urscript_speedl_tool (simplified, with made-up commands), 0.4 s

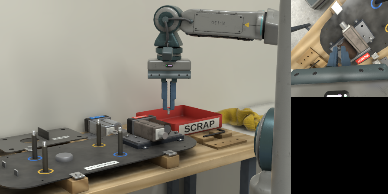R 60 256 1228, 0 100 -1, -100 0 1, 8. Camera 1192, 0 19 98, 100 0 0

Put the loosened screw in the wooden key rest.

speedl(in_tool([-0.113, -0.187, 0.002, -0.01, 0.00, 2.09]), a=5)
rq_move(255)
